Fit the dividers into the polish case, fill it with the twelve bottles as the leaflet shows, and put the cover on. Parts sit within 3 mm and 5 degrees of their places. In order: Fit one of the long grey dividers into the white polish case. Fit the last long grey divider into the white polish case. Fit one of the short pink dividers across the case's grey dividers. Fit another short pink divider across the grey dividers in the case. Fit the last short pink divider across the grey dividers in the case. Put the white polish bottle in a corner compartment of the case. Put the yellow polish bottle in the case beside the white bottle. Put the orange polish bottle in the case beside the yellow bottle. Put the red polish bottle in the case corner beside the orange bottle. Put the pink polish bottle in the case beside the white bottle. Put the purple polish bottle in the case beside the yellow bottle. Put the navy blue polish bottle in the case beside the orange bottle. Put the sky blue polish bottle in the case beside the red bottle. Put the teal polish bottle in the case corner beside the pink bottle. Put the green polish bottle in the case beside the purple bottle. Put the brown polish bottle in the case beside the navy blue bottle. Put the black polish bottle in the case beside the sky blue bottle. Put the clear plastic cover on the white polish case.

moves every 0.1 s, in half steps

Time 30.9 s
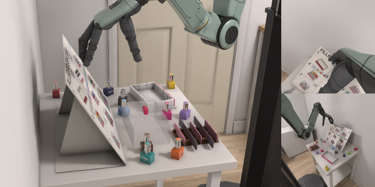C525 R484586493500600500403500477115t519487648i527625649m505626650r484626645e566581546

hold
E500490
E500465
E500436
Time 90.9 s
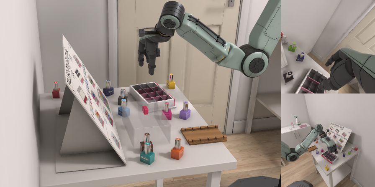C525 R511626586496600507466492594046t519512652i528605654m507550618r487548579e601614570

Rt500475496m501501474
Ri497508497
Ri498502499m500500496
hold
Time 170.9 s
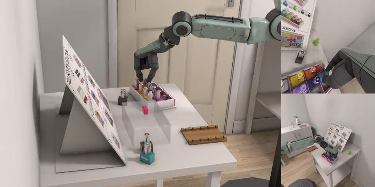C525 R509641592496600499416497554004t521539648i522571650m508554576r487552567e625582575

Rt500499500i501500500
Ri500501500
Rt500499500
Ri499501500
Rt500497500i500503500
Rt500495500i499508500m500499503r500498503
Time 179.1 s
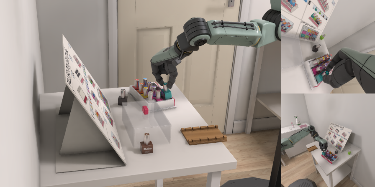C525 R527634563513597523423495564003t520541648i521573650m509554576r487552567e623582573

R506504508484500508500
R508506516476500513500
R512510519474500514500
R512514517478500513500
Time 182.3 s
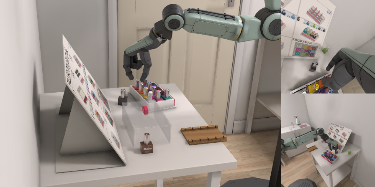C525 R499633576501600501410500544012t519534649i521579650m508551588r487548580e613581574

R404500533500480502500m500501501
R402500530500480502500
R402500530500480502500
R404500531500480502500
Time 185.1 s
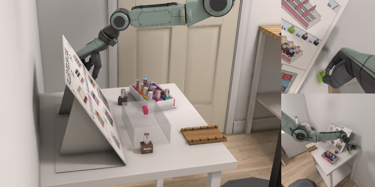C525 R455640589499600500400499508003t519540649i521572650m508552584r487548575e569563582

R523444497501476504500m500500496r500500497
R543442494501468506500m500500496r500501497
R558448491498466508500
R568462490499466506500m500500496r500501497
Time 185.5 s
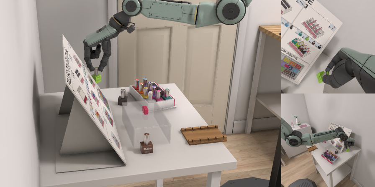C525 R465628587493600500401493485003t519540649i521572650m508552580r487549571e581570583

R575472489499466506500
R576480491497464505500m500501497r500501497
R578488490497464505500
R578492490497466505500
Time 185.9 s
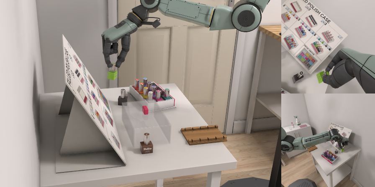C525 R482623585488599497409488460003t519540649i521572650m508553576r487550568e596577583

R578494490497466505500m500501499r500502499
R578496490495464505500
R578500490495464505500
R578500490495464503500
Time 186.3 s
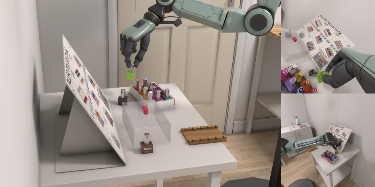C525 R499622582484598490424482438004t519540649i521572650m508554576r487552567e607580582

R578502490495464503500
R578502492493466503500
R578502490493466503500
R577506489493464503500
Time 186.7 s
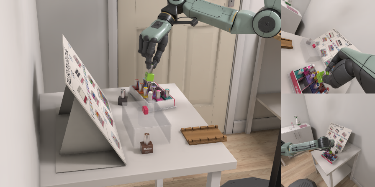C525 R516622580484597483444477421004t519540649i521572650m508554576r487552567e615581581

R567518493493466503500
R553530494494472501500
R530540497496484499500
R511542498
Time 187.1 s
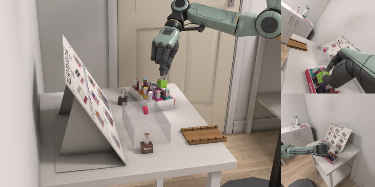C525 R526629578486596477458473413004t519540649i521572650m508554576r487552567e618581580

R502526500
hold
R500500500
hold
hold
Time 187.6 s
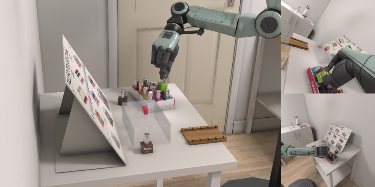C525 R526631578486596477458473413004t519540649i521572650m508554576r487552567e618581580

R500504500
R500510502498502500500
R501512502
R501510502500502500500
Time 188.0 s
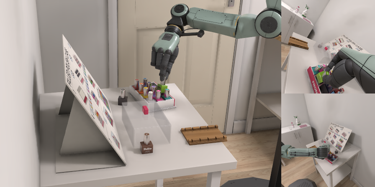C525 R526633579486596476457472414004t519540649i521572650m508554576r487552567e618581580

R501508502504502499500
R500504502509500496500
R496504493517500490500
R491506486522500487500
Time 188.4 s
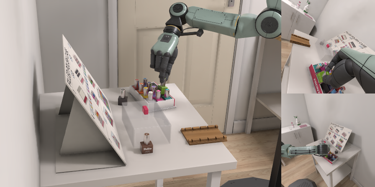C525 R526635578492599485455483412004t519540649i521572650m508554576r487552567e618581580

R488508481524500487500
R490512483524500487500
R495516488514500493500
R497520495
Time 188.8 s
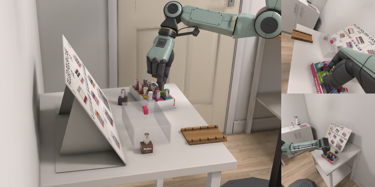C525 R524638576499600499455498411004t519540649i521572650m508554576r487552567e616581579

R500520500500500500500
R500514500
R500508500
hold
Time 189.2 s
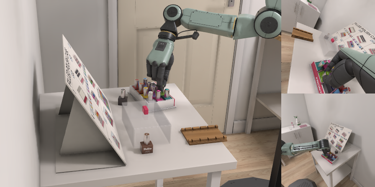C525 R524641576499600499455498411004t519540649i521572650m508554576r487552567e615581579

hold
Rt501504499i501496499
Rt501500500i500499500
Rt500499500i500501500
hold
Rt500499500i500501500
Rt500499500i500501500
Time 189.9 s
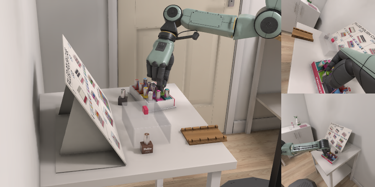C525 R524641576499600499455498411007t520539649i521574650m508554576r487552567e616581579

Rt500495500i499505500m500500501r500500501
Rt500495500i499505500m500501504r500498505
Rm500498508r500499506
Rm500498509r500499506
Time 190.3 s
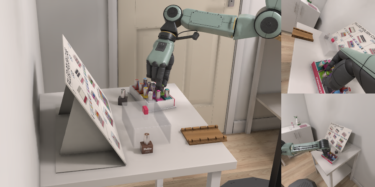C525 R524641576499600499455498411014t519534649i520579650m508554580r487551572e616581579

Rr500499506
Rm499501504r500498505
R500486498500502500500m499500503r500498504
R499464494500508502500m500500503
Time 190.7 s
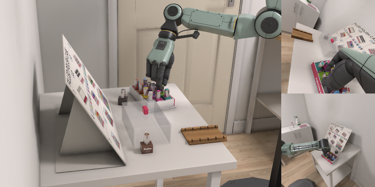C525 R524639576499600499453498412014t519533649i520579650m508553588r487548579e616581579

R495452476499516504500m500500502
R492454447499526504500r500500501
R488466421499534506500m500500501
R485480408500536508500
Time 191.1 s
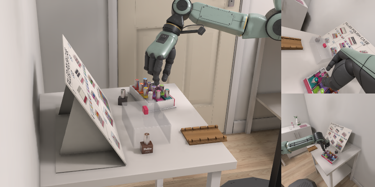C525 R522630562495600499435496424014t519533649i520579650m508552589r487548580e624582576

R485492408500536508500
R486498412500534508500
R487500417500532508500
R486500419501530506500
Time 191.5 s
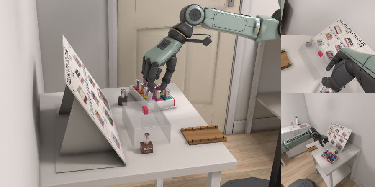C525 R519629543490599503418494443013t519533649i520579650m508552590r487548580e631582576

R488502421501530506500
R486502421501530506500
R486500421501528506500
R486500421501530506500
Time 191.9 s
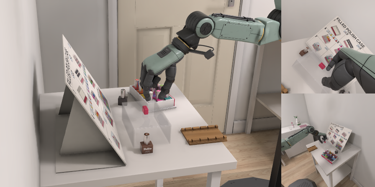C525 R515629526487599507408491463013t519533649i520579650m508552590r487548580e627582575

R486500419503530507500
R485500416503532505500
R484500410503534505500
R483502408503534505500
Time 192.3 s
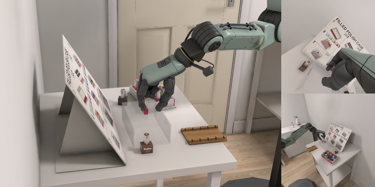C525 R512630507486598513402487487013t519533649i520579650m508552590r487548580e616581566

R484510412503534505500
R487520425503530505500
R491528451503522503500
R496532474502516500500
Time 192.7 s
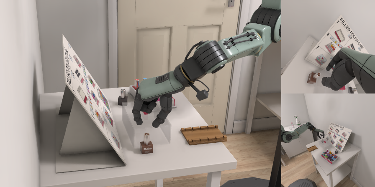C525 R509635493486597519401485507013t519533649i520579650m508552590r487548580e605576550

R500520492500508500500
R500506500
R500500502
hold
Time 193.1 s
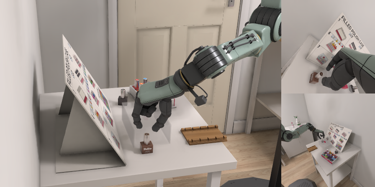C525 R510637493487597519402485509013t519533649i520579650m508552590r487548580e603575548

hold
hold
R499518494t500504500i501495500
R499534487t500505500i501494500
R498530489t500505500i501494500
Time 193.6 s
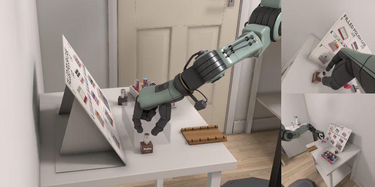C525 R509639492487597519402485509010t519535649i521577651m508552590r487548580e603575546

R499520496t500505500i500494500
R500510500t500504500i500494500
Rt500501499i500497499
Rt501505498i501494497m500500498r500500498
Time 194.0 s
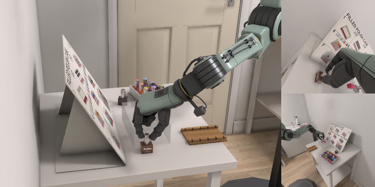C525 R509643491487597519402485509004t519539649i521572651m508552590r487548580e602574546

R500502500t501509497i502491496m500499496r500500496
hold
R500496500i501492498m500500496r500500496
R500474500m500500496r500500497
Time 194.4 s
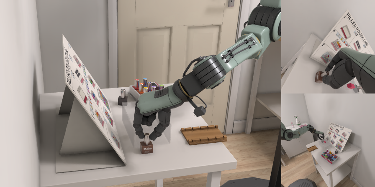C525 R509643491487597519402485509003t519539648i522571650m508552585r487548576e602574546

R500448500m500500496r500500497
R500426500m500500496r500501497
R501412502
R503416513502492500500m500500496r500501497
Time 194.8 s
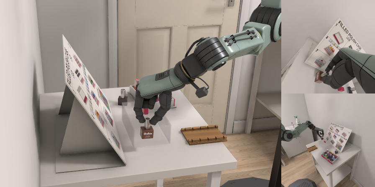C525 R509628491486597519402485509003t519539648i521571650m508552580r487549572e603575547

R504432528504482499500
R507462549504472499500m500501497r500501497
R511488564504466499500
R512500573506466499500
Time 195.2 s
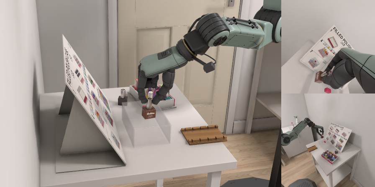C525 R511618500483597518402485488004t519539648i521571650m508553577r487550568e610579558

R512500573506466499500m500501499r499501499
R512500571506464499500
R512502571506464499500
R512502573506466501500
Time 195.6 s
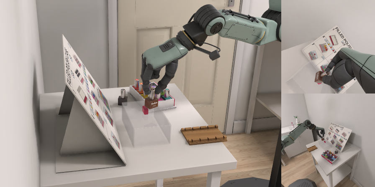C525 R513618516479596518409487461004t519539648i521571650m508554576r486551567e621581571

R512500571506466501500
R512500571506466501500
R510502568506466501500
R510502568506466501500
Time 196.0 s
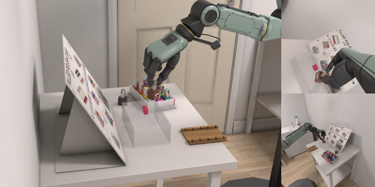C525 R515618530474595515420487441004t519539648i521571650m508554576r486551567e630582577

R512500569506466501500
R512500569506466501500
R510502568506466501500
R510502568503466503500
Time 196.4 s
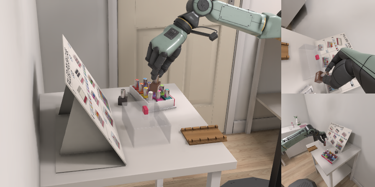C525 R518618547468594510441489420004t519539648i521571650m508554576r486551567e635582576

R510500568503464503500
R512500571505464503500
R512502573505464503500
R512502573506464501500
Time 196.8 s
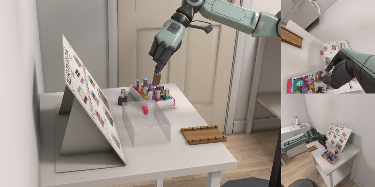C525 R521618563462593503466489407004t519539648i521571650m508554576r486551567e631582575

R510502572506466501500
R510508572505466503500
R510516572503464503500
R508530562504464501500
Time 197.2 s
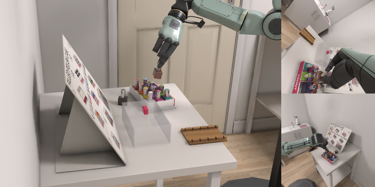C525 R523620578459591494493490401004t519539648i521571650m508554576r486551567e621582578

R505544547504468501500
R504552526504478501500
R502550509
R502534500
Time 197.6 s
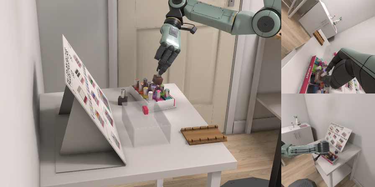C525 R524630585459590488509492401004t519539648i521571650m508554576r486551567e616581581

hold
hold
hold
hold
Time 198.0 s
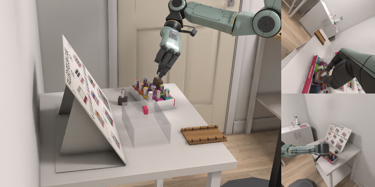C525 R524632585459591489509492401004t519539648i521571650m508554576r486551567e616581581

R498504500506496501500
R499510498509492504500
R500510498
R505510497
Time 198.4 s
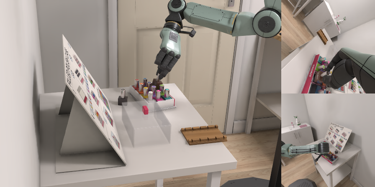C525 R524633584458590491513496401004t519539648i521571650m508554576r486551567e616581581

R504508499499500496500
R500504498498500489500
R491504502496500483500
R483506504494500474500
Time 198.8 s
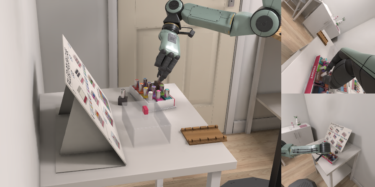C525 R524635584465593490512494401004t519539648i521571650m508554576r486551567e612580582

R478508505492500471500
R480514506494500474500
R489518504497500485500
R496518501
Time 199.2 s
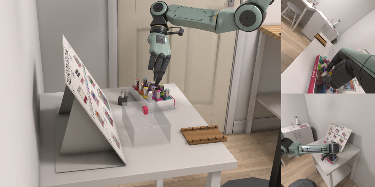C525 R520638585482597486511488401004t519539648i521571650m508554576r486551567e600577588

R502518500
R500514500
R500508500
hold
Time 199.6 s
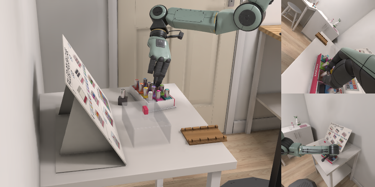C525 R520641585482597486511488401004t519540648i521571650m508554576r486551567e600577588

hold
Rt501504499i501496499
Rt500499500i500499500
Ri500501500
hold
Rt500499500i500501500
Ri500501500
Rt500495500i499505500m500500501r500500501
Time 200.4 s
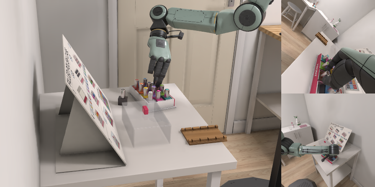C525 R521641585482597486511488401008t519537648i521573650m508554576r486551567e600577588

Ri499506500m500501504r500498506
Rm500498508r501499506
Rt500499500m500496507r501499507
R498490500500502500500m500499507r500499506
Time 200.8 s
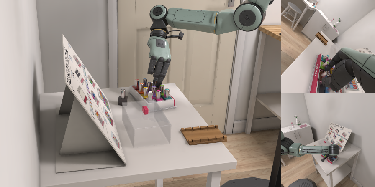C525 R520641585482597486510488401013t519533648i520579650m508551584r487550575e600577588

R497470497500508498500m499501506r500499505
R487462493501516496500r500499503
R473468485503526495500
R461480481504532493500m500500501r500500501
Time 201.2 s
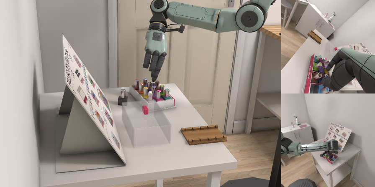C525 R516634583483598491495490401014t519533648i520579650m508553589r487548579e601578586

R456488479504534493500
R452494478504534493500
R452498478502534492500
R454498479501534494500
